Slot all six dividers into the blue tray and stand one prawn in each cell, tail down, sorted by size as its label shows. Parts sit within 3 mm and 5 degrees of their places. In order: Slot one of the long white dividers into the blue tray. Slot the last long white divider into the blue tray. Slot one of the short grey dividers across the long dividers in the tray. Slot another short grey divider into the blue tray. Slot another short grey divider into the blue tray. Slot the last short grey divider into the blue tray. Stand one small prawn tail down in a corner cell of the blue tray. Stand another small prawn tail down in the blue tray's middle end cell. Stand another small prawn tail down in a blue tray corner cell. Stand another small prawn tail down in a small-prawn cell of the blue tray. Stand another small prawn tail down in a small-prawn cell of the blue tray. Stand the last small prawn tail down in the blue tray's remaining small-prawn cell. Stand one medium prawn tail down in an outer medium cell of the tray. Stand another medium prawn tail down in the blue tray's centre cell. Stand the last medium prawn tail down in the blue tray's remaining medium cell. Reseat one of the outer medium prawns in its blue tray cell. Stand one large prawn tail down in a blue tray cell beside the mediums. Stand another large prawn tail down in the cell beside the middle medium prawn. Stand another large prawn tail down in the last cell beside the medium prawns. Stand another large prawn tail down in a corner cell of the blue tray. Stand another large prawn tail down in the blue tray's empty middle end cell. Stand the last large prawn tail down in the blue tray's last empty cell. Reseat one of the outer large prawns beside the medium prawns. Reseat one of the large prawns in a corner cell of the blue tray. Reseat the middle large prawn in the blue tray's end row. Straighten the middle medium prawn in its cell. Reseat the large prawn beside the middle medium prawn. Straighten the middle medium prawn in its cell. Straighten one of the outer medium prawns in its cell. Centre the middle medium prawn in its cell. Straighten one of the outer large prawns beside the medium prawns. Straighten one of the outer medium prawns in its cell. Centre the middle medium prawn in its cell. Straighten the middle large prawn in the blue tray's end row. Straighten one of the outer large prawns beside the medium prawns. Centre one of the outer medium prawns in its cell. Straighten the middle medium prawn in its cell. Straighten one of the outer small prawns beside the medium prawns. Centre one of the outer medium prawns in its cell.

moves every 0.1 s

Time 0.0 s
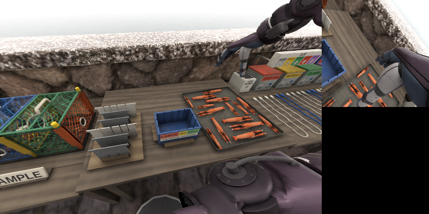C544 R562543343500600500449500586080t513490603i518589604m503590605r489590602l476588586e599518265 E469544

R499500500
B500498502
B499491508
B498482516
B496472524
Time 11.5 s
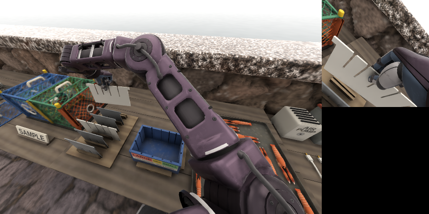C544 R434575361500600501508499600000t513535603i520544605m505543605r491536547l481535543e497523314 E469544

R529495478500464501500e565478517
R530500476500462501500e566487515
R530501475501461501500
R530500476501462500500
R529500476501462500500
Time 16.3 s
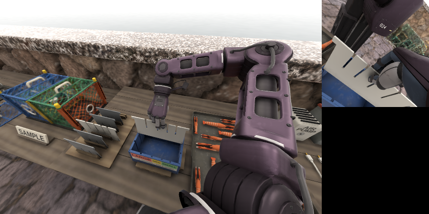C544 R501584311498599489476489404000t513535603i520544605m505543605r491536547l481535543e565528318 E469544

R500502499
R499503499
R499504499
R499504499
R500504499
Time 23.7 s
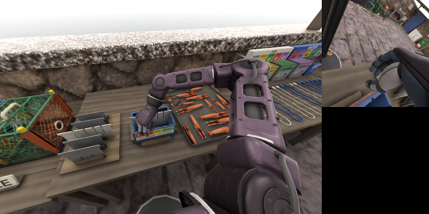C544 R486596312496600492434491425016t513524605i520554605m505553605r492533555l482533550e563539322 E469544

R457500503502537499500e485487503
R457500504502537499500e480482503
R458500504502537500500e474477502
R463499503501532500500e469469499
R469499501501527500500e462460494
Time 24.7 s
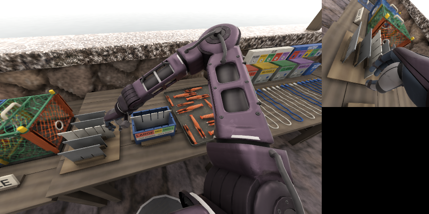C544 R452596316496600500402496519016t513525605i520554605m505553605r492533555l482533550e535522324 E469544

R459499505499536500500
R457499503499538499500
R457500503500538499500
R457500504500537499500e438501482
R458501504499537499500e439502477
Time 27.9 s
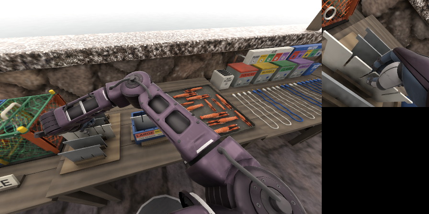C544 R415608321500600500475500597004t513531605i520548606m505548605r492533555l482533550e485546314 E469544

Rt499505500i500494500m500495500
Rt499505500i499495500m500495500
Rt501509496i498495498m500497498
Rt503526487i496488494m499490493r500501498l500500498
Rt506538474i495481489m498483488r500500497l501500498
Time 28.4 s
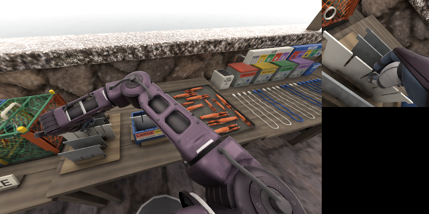C544 R415608321500600500475500597000t512535604i519544606m505545605r492534554l482533549e485546314 E469544

Rt507539472i495479487m498482487
Ri495478487m498481487r500500498l501501498
Rt507538473r500500498
Ri494478488r500500498l500500498
Rr500500498l500500498
hold
Rr500501498l500500498
R500495498
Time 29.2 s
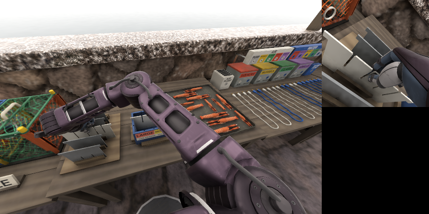C544 R415608321500600500475500597000t513535604i520544605m505544604r492534549l482534545e485546314 E469544

R500487498
R501475499e502483499
R501463499r500501499l500501499e502472496
R500451499e504462493
R500440498e506455489
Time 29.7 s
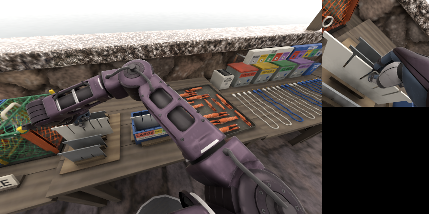C544 R415594321500600500475500597000t513535604i520544605m505545604r492535548l482534543e487536313 E469544

R509441500e513451489
R525451503501500500500e526448492
R544468507502500500500e540448496
R558485510e550459503
R566497512501500500500e556471508
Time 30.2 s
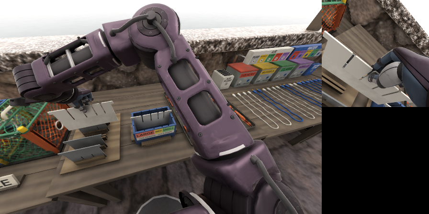C544 R430574324499600502475498597000t513535604i520544605m505544604r492535547l482534543e501512310 E469544

R568501512502500500500e558476506
R568502512e560482505
R567502511502500500500e562491505
R567502512e566500506
R566502512502500500500e569509506
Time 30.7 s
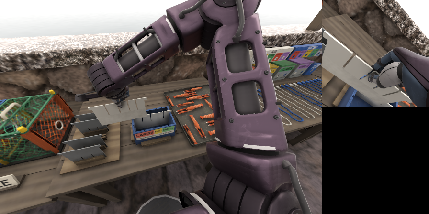C544 R463575330498600505475495597000t513535604i520544605m505544604r492535547l482534543e532505313 E469544

R564502511e571516504
R559501510502500499500e567520499
R550501508e557519494
R537501506e544516493
R522500503501500500500e527511494
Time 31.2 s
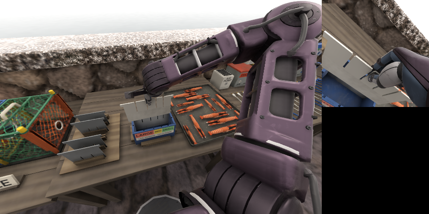C544 R490576335498600507474493596000t513535604i520544605m505544604r492535547l482534543e562513312 E469544

R509500501
hold
hold
hold
R499504500499501500500
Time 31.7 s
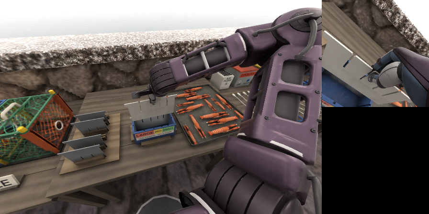C544 R492576336498600508474492596000t513535604i520544605m505544604r492535547l482534543e565514311 E469544

R499509499
R499514499499501501500
R499516499
R499515500499500501500
R499511499499500501500
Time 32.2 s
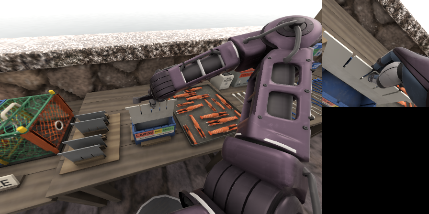C544 R492582336497600506475493597000t513535604i520544605m505544604r492535547l482534543e564517314 E469544

R499506499
hold
hold
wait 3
R499500499
R499501499
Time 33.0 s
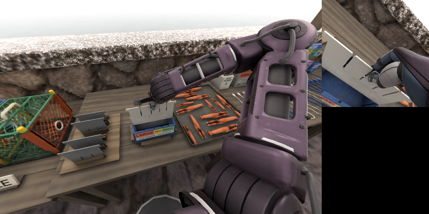C544 R492584336496600505476494597000t513535604i520544605m505544604r492535547l482534543e564518314 E469544

R499503499
R499504499
R500504499
R500504499
hold
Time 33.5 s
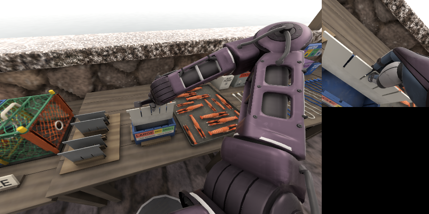C544 R492586336496600505476494597000t513535604i520544605m505544604r492535547l482534543e563519315 E469544

R499501499
Rt506537474i494478487m498481488r499501499l500501500
hold
hold
R499506499
R499514499
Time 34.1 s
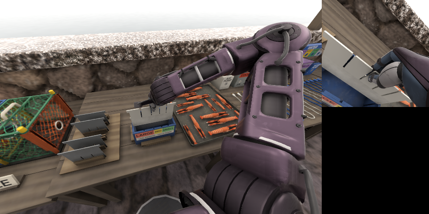C544 R492587336496600505476494597000t513535604i520544605m505544605r491536547l481535543e563520315 E469544

R499525499
R500531499e495522512
R500535499e496528514
R500534499e493525512
R499529499e492517509
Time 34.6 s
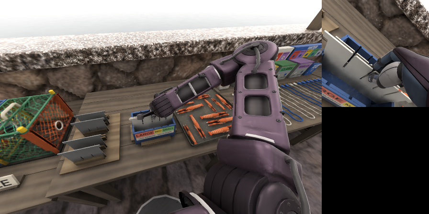C544 R492602336496600505476494597000t513535604i520544605m505544605r491536547l481535543e560530321 E469544

R499522499
R500515499
R500511499t505530483i496483491m499485492
Rt501511496i499494498m499495498
Rt500499500i500501500m500501500
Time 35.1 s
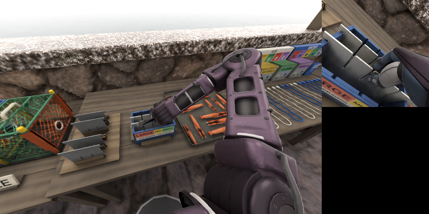C544 R492609336496600506475494597000t512535604i520545606m504545605r491536547l481535543e558534324 E469544

Rt500497500i500503500m501503500
Rt500496500i500505500m501505500
Rt500492500i500509500m501509500r500499504l500499503
Ri500507500m500506500r500499503l500499502
Ri500503500r500498505l501498504
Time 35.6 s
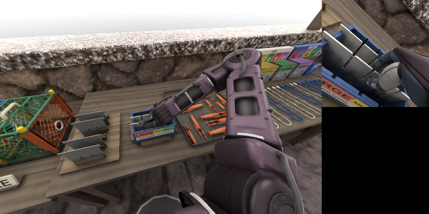C544 R492610336496600505476494597014t512526604i520553606m506553605r491535549l481534545e558534323 E469544

Rr500500503l501499502
Rr500501503l501498503
Rr500500502
Rr500500502l500500501
Rl500500501
Rr500500501
Rl500500501
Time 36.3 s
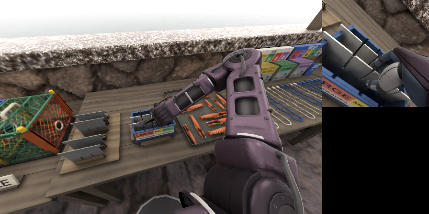C544 R492610336496600505476494597016t513525604i520553606m505554605r491535555l482532549e558534324 E469544

Rr500499501
R499496499
R499489499
R496478497
R489467493e496477494
R475468486e476472498
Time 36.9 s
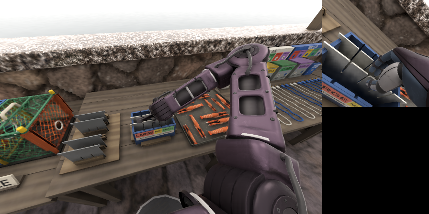C544 R490602335496600505476494597016t513525604i520553606m505554605r491534555l482532550e558529322 E469544

R459480477500500499500e450476504
R447493471499500498500e429476503
R442498469e421476496
R443498469498500499500e423474485
R444498469e429481480
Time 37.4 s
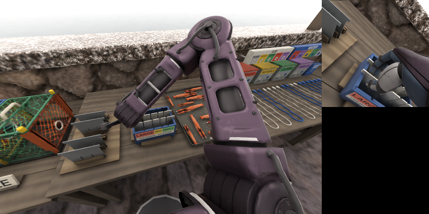C544 R467597322498600504476496597016t513525604i520553606m505554605r491534555l482532550e526517320 E469544

R444498469499499500500e434487476
R444498468499499499500e439492473
R443498468e443498472
R443498468499500500500e450510478
R445500469498500500500e457527489
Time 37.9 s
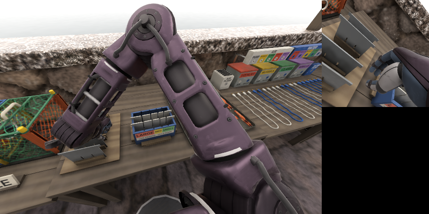C544 R439596307499600502475498597016t513525604i520553606m505554605r491534555l482532550e495514308 E469544

R448501472e463536495
R457501477499499500500e469530492
R470501483e477516488
R484500490500500500500
R494499495
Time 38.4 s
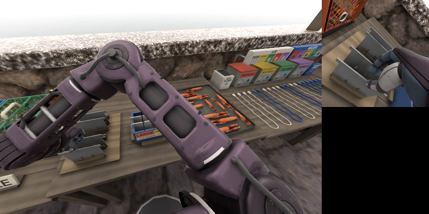C544 R420597297500600500475500597016t513525604i520553606m505554605r491534555l482532550e482526304 E469544

hold
R500500500
hold
R500501500
R500506500500499500500
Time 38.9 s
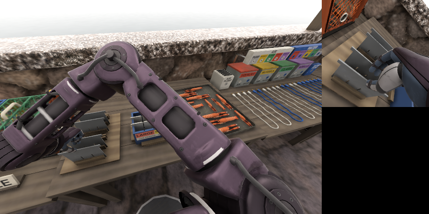C544 R420597297500600500475500597016t513525604i520553606m505554605r491534555l482532550e481526303 E469544

R499512500
R499519500e496516504
R499522499e495521505
R500521499
R500516499
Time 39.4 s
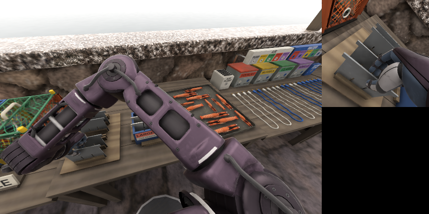C544 R419605297500600500474500597016t513525604i520553606m505554605r491534555l482532550e479533305 E469544

R500509499
R500504499
hold
Rt500505500i500494500m500495500
hold
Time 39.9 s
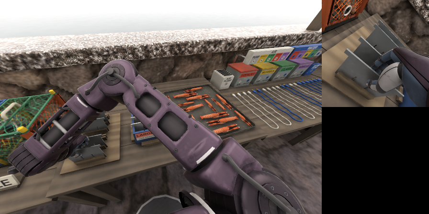C544 R419608297500600500474500597014t513526604i520552606m505553605r491534555l482532550e479535305 E469544

Ri500493499m500495500
Rt500504500i500493499m500495500
Rt500504500m500495500
Rt500504500i500496500m500495500
Rt501507497i499497498m500497498
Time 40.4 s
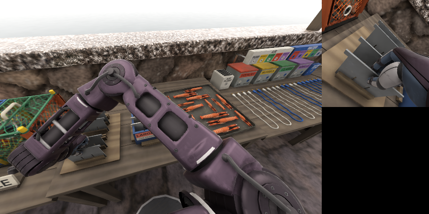C544 R419608297500600500474500597001t513531605i521544606m505545606r491534555l482532550e479535305 E469544

Rt503523489i497489495m499491494r500500498l501501499
Rt506536477i495482490m498484489l501501498
Rt506537474i494480488m498483488r500500497
Rt506537475i493479488m498482488l501500498
Rr500500498l500500498
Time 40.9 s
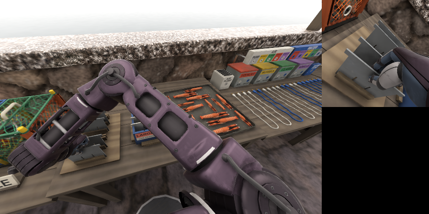C544 R419608297500600500474500597000t513534603i520543605m505543604r491534552l482533547e479535305 E469544

Rr500500498
Rr500500498l500500498
hold
Rr500500498l500501498
R500495499
R500487499
R500474499m498483489r500501498l500501499e506480497
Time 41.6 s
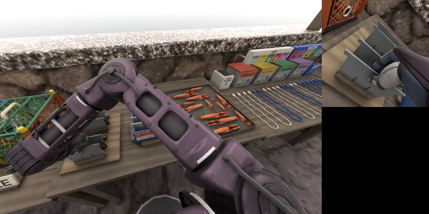C544 R419606297500600500474500597000t513534603i520543605m505543604r492534549l482534544e479534305 E469544

R501461499e508470494
R500448499e512461491
R500437499e515456487
R508441504500494500500e526460497
R523455514500483501500r500501499e545467514
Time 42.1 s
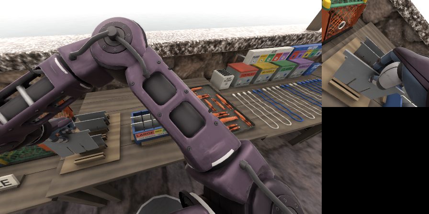C544 R420581298500600500472500596000t512534603i520543605m505544604r492535547l481535543e486516302 E469544

R537473525500472501500e563477529
R545489532501466502500e574491537
R548498533501463502500e581507540
R549502532501462502500e585518536
R549502533501462501500
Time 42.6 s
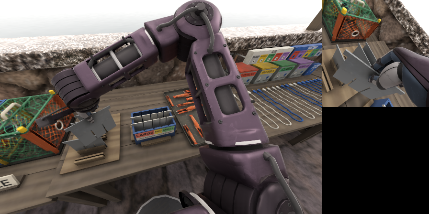C544 R441575312497600501425497566000t512534603i520543605m505544604r492536547l481535543e522513318 E469544

R549501533501462501500
R548501533501462501500
R546501532501463501500
R544501532502464502500i493479487r500501500
R542501530502466502500
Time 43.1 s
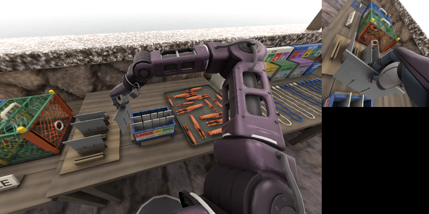C544 R464576328494600499401494510000t512534603i520543605m505544604r492536547l481535543e556530323 E469544

R537501526502469502500
R528500519501476501500
R518500511501484500500
R507500504501492500500
R502500500
